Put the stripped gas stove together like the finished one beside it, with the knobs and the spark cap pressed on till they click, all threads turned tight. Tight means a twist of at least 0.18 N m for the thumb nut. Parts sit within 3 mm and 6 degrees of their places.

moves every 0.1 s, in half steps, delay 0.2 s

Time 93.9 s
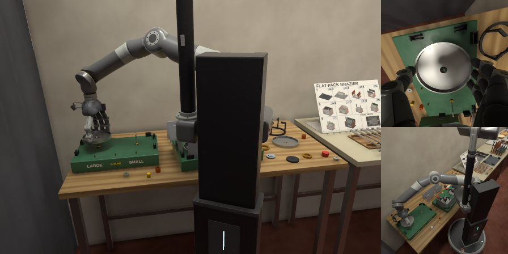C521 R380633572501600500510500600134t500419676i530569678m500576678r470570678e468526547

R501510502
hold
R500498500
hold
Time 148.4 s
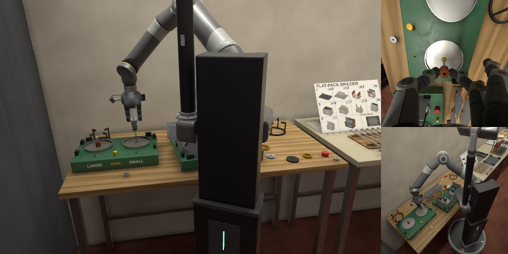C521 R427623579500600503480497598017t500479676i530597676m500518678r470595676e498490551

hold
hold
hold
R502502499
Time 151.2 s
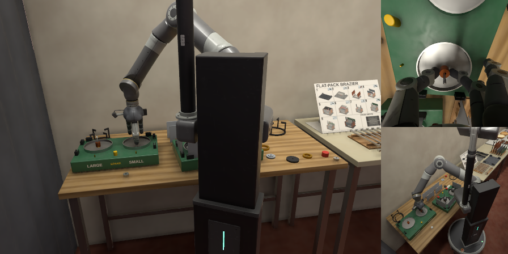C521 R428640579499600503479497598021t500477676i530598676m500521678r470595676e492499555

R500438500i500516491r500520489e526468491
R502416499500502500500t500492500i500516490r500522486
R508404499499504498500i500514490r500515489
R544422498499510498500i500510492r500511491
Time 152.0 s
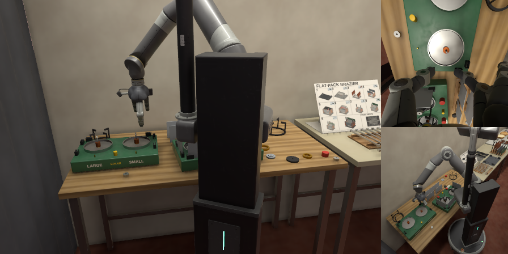C521 R443613578499600503491497600045t500465676i530623659m500533678r470623658e510478545

R608492499499520498500
R610492500499520498500
R611494502499518498500i500504496r500501500
R609496503497518499500i500505496
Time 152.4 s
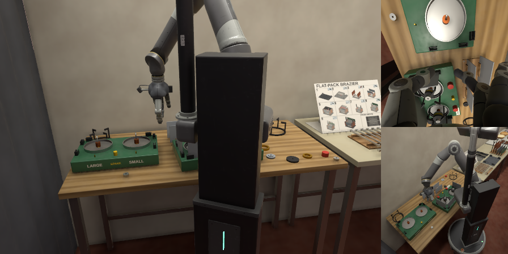C521 R464611577500600504504497600045t500465676i530621660m500533678r470624657e520471540

R609496505497520499500
R610496507500520500500
R609498505500520500500i500501499
R609498505499520498500
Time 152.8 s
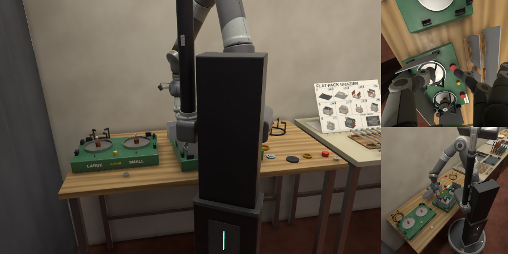C521 R488610578500600503519497598045t500465676i530624657m500533678r470625657e531465533

R608500505499518498500
R608500505499518498500
R611500502499520498500
R610502500499520498500
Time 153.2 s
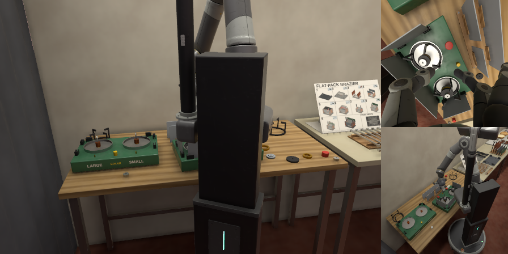C521 R515610579500600503535497594045t500465676i530625657m500533678r470625657e541461525

R608502501501520497500
R609502498501520497500
R610502494499518498500
R609504492500518500500
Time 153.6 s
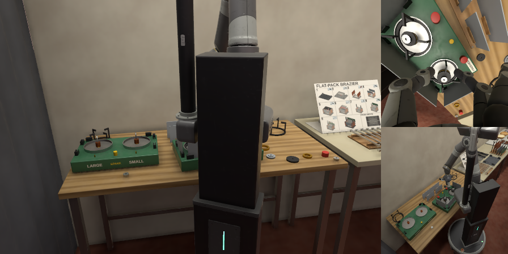C521 R537610579501600503547497588045t500465676i530625657m500533678r470625657e546460522

R609504490500520500500
R607504486499520498500
R607506485501520497500
R609508484501520497500
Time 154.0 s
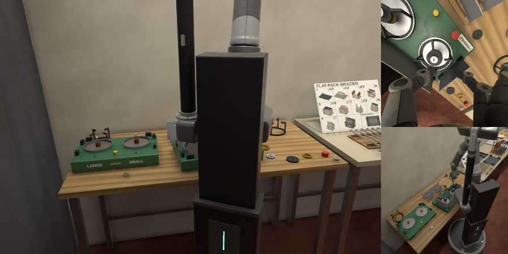C521 R564611577501600502561498579045t500465676i530625657m500533678r470625657e554460521

R608506482499520498500
R608506482499520498500e544510504
R605510479499520498500
R607510478499518498500
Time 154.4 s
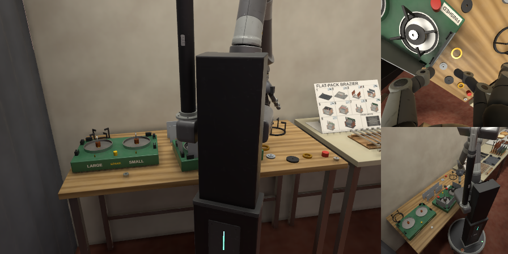C521 R588613573501600502573497569045t500465676i530625657m500533678r470625657e563462522

R607512478499518498500
R605514481501520497500
R605516481501520497500
R605516481499520498500
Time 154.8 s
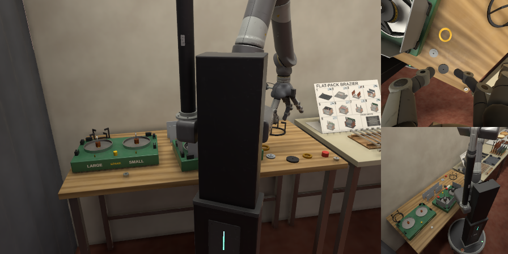C521 R608615568502600502581497559045t500465676i530625657m500533678r470625657e571464523

R606520483499520498500
R605524485499520498500
R605526485499518498500
R604532488501518497500
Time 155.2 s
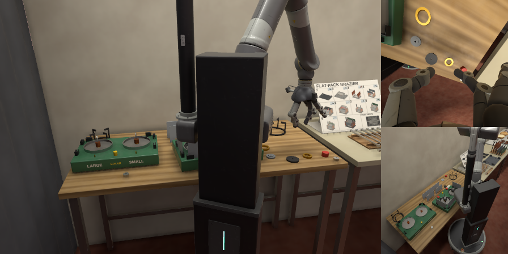C521 R632620564502600501589497546045t500465676i530625657m500533678r470625657e583470526

R600540489501520497500
R587556494502520499500
R571570497501518497500
R541576496499512498500
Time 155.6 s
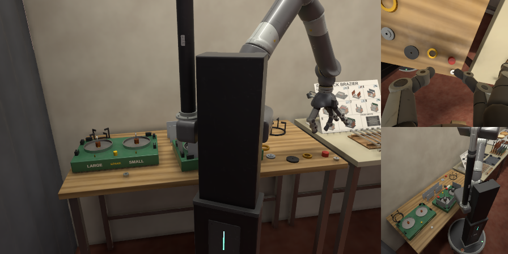C521 R656630561502600501595498530045t500465676i530625657m500533678r470625657e601483530

R511572501499508498500
R496556501
R496536501
R498516501
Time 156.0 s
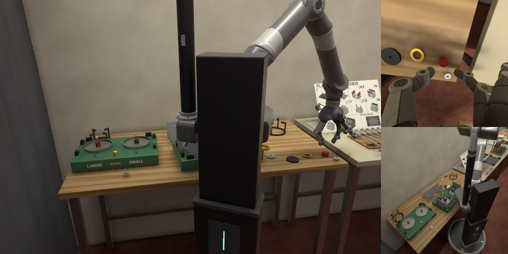C521 R662644561502600500597498524045t500465676i530625657m500533678r470625657e609493534

hold
R499500503
hold
R500500500
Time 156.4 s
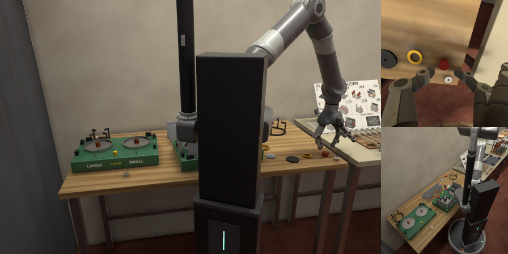C521 R662647561503600500597497524045t500465676i530625657m500533678r470625657e611496535

hold
R500504500
R501516502
R501524502
R500524500502500499500
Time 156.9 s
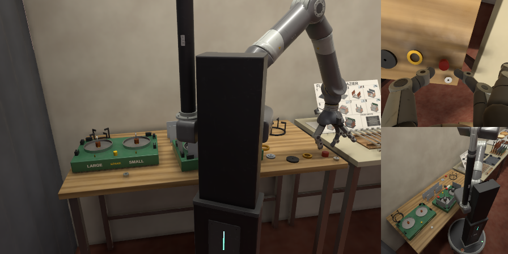C521 R662647561503600500597497524045t500465676i530625657m500533678r470625657e611496536

R500524500
R499524498
R500524500
R500520500
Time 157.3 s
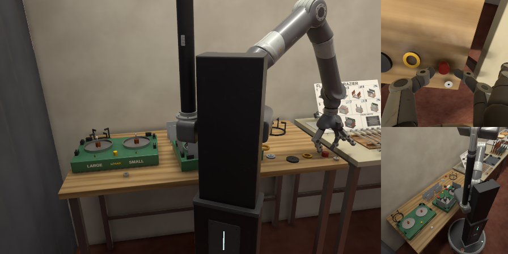C521 R662653561503600501597496524045t500465676i530625657m500533678r470625657e613500536

R500512500
hold
hold
hold
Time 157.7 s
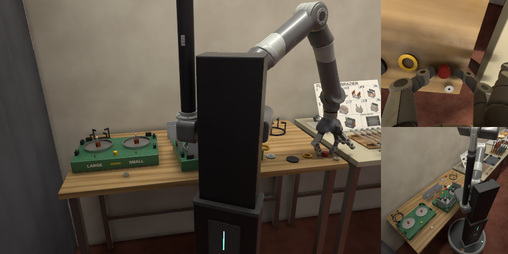C521 R662657561503600501597496524045t500465676i530625657m500533678r470625657e615503537

Rt500505500m500494500
R499500498
Rt500505500m500494500
Rt500505500m500494500
Rt500505500m500494500
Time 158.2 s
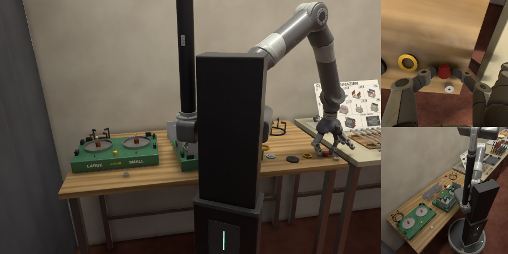C521 R662657561504600501597496524036t500469676i530625657m500528678r470625657e615503537

Rt500505500m500494500
Rt500501500m500498500
Rt500513496i500497503m500479492r500498502
Rt500526489i500494505m500460479r500494505
Rt500536482i500493506m500448467r500492506
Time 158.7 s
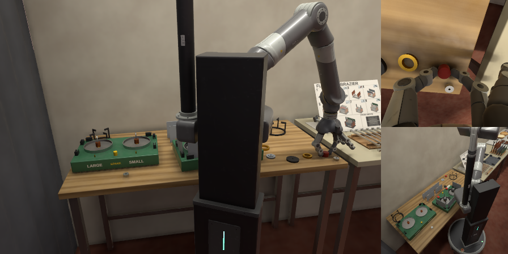C521 R662657561504600501597496524029t500472676i530625657m500524679r470625657e615503537

R500494500i500492506r500492506
R500488500t500536482i500492506m500449468r500492506
R499478498t500531486i500492506m500454474r500492505
R497466499500502500500t500525490i500492505m500461480r500492505
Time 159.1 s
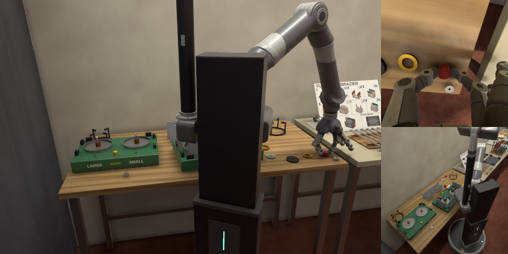C521 R662657561504600501597496524024t500474675i530618663m500521677r470617663e615503537

R487446500500504500500t500520493i500492505m500468486r500492505
R468424500498504501500t500516495i500492505m500474490r500492505
R449412500498504501500t500518494i500492505m500471488r500492505e442426480
R434416499500504500500i500492505r500492504e435426476
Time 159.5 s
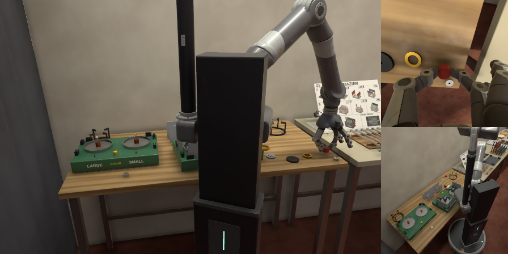C521 R661649561504600501597496522024t500474675i530608669m500522678r470608669e611496536

R424426501501504502500t500523491i500494503m500466484r500492504
R415434504499504503500t500526489m500461480r500493503
R410442508499504503500t500529487m500457476
R406448511498504501500t500533485i500498500m500452472r500498501
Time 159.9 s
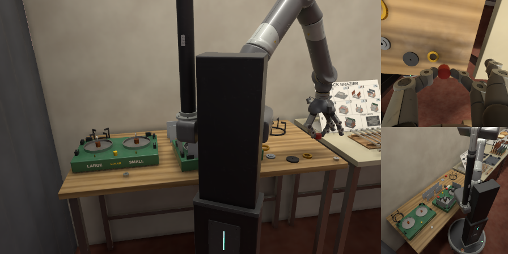C521 R645629561504600501598496519025t500474675i530598675m500522678r470597675e592477531

R405454513498504501500t500535482i500498501m500448467
R403460519499504503500t500535483i500497501
R402464523
R402468527499504503500
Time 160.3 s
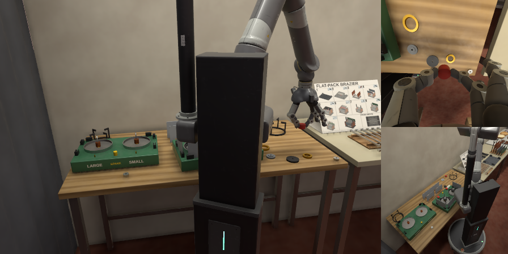C521 R624618564504600501599496516024t500475675i530596676m500522678r470595676e575467527

R400472528
R400476528500504500500
R400478528500504500500
R397482527501504502500
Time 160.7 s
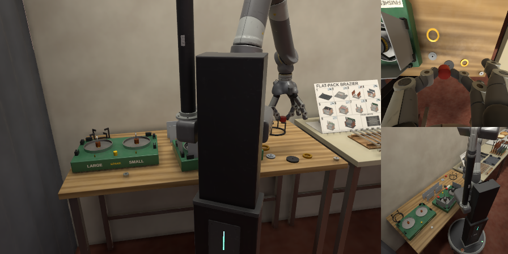C521 R605612569504600501599496513024t500475675i530594676m500522678r470594676e564463524

R396484525499504503500
R398486522
R396488519501504502500
R395488515501504502500
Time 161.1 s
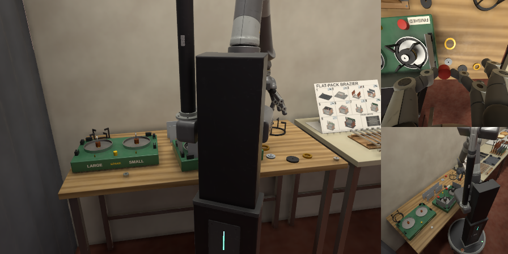C521 R583607575504600500599496510024t500475675i530594676m500522678r470594676e554460520

R394488511501504502500
R394490507501504502500
R394492500
R393492496499504503500
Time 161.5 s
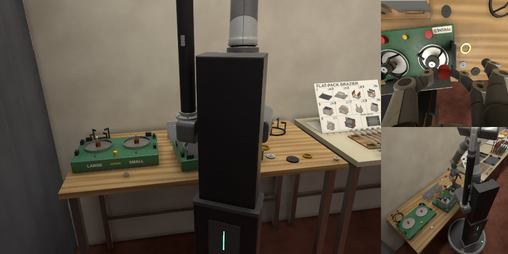C521 R559605578504600501600496507024t500475675i530594676m500522678r470594676e547459517

R394494492
R394494488501504502500
R397494483501504502500
R397494478501504502500
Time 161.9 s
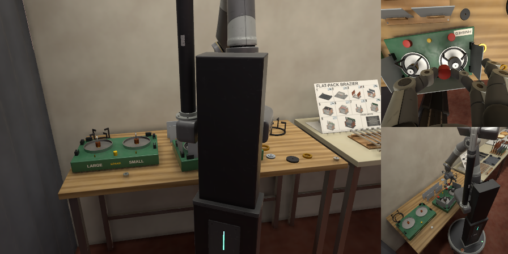C521 R536603578504600500600496504024t500475675i530594676m500522678r470594676e542458515

R396494474501504502500
R397496470498504501500
R400496467498504501500
R401496464
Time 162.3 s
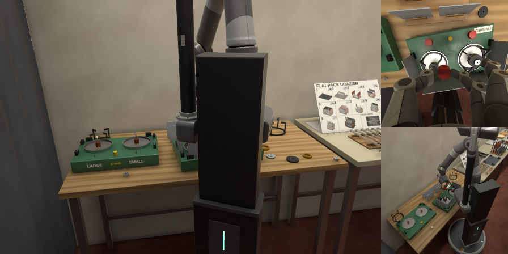C521 R512602573504600501600496501024t500475675i530594676m500522678r470594676e537458514

R400498462501504502500
R400498460
R400500462499504503500
R400502462499504503500
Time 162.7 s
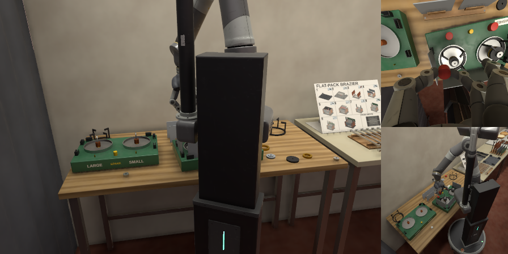C521 R490601566505600500600495498024t500475675i530594676m500522678r470594676e531459516

R400502467501504502500
R399504469501504502500
R397508472
R397510478498504501500
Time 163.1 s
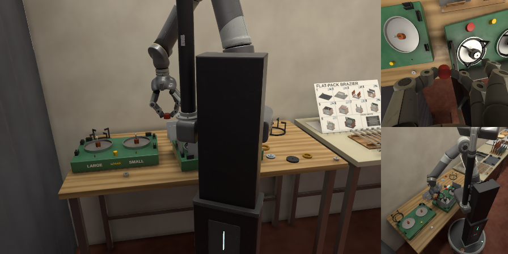C521 R468601558504600500600496494024t500475675i530594676m500522678r470594676e523462520

R396514485
R397520489501504502500t500531486m500452472e435538533
R417540492501504502500t500534483m500448467
R448570497501504502500
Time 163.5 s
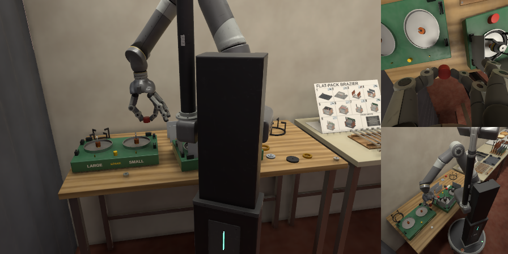C521 R442604552505600499600495491024t500475675i530594676m500522678r470594676e506470528

R477594500
R494604500e443546513
R503594501e446540497
R504572501e454530490
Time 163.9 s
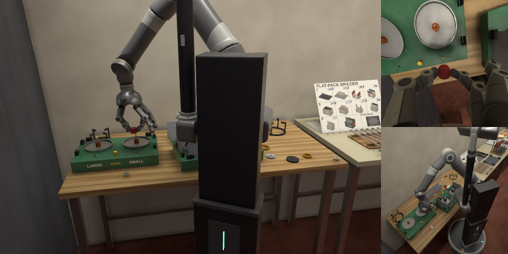C521 R431618552505600499599495489024t500475675i530594676m500522678r470594676e495479533

R504550501e467522490
R503532501e478514493
R503518501t500532485m500450470e488508496
Rt500527488i500496502m500457476r500496502
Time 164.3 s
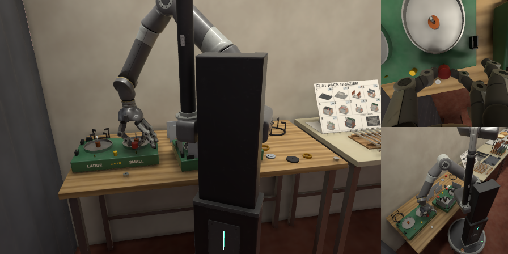C521 R431634552504600500599496489024t500475675i530594676m500522678r470594676e484486532

Rt500522491i500492503m500464482r500493503
R502500499t500517494i500493502m500471487
Rt500515495i500499500m500473489r500498500
Rt500516495i500504499r500503499
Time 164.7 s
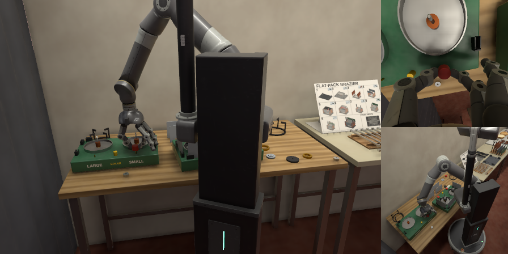C521 R431637552504600500599496489024t500475675i530589678m500522678r470590678e483488532

R500504500
R500508500i500504498r500504498e491504492
R500510500e487504487
R500512500e489506491
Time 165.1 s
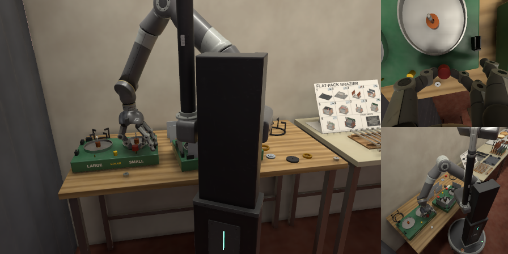C521 R431637552504600500599496489025t500474675i530591678m500522678r470591678e483488532

R502512499e489508493
R502512499e491506492
R500512500e489506493
R500514500e488510496
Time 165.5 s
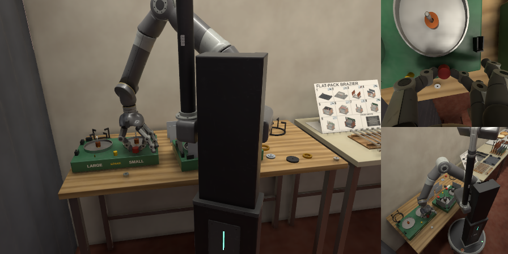C521 R431640552504600500599496489025t500474675i530593676m500522678r470593677e479490529

R500520500
R502528499t500520492i500501500m500468485r500502500
R502536499t500524490m500463482
R502538499t500527489i500501500m500458479
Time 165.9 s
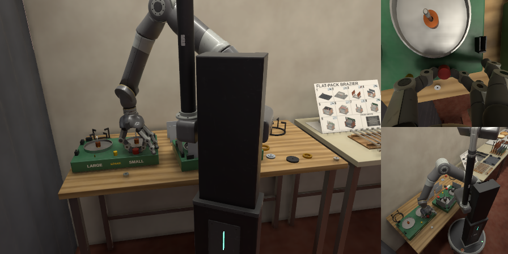C521 R431642552504600500599496489025t500474675i530593676m500522678r470593676e478491529

Rt500529487m500453475
R505530496t500531486m500449471
R507520496t500532485m500447469
R507508496t500532485
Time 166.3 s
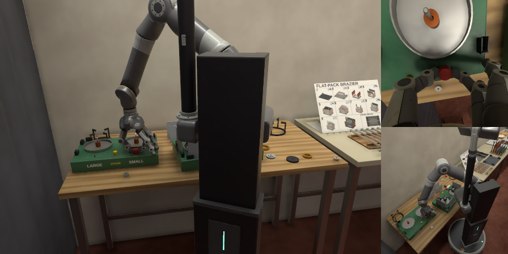C521 R431643552502600500599498489024t500477673i530595676m500524677r470595676e478491529

R506498494
R506494494
R506494494
hold
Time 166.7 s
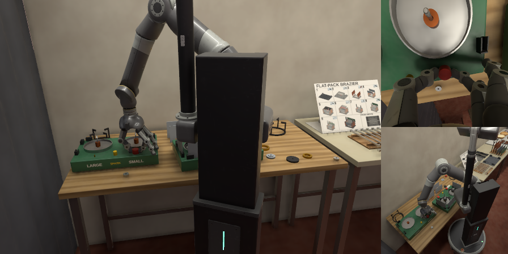C521 R431642553503600500599497489024t500476674i530595676m500523677r470595676e478491529

hold
Rt500530487i500498501m500454474r500498501
R504496494t500525490i500496502m500461480r500496501
R504492494t500520493i500493503m500468486r500495502
R504488494t500515496i500493503m500476491r500494502
R504482494t500509498m500485495r500495502
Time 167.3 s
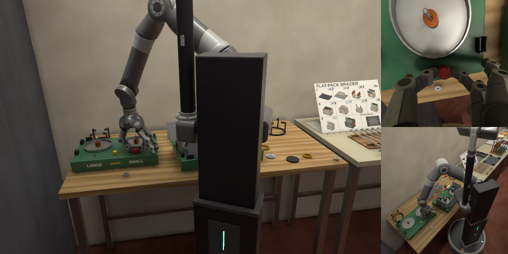C521 R431642553504600500599496489024t500475675i530592677m500522678r470592677e478491528

R502474495t500507498i500501500m500490496r500499500
R501464496t500507498i500504498m500493497r500503499
R501462497t500506498i500507497m500495498r500507497
R502480499i500509496m500498500r500510496
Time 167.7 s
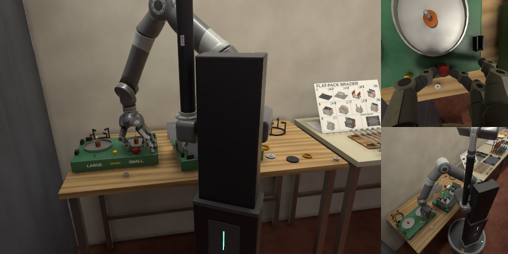C521 R431639552504600500599496489023t500473676i530588679m500519677r470588679e479489528

Ri500511495m500500501r500511495
Rt500500501i500531480m500502502r500531480
R500500500t500501502m500499502
Rt500502501
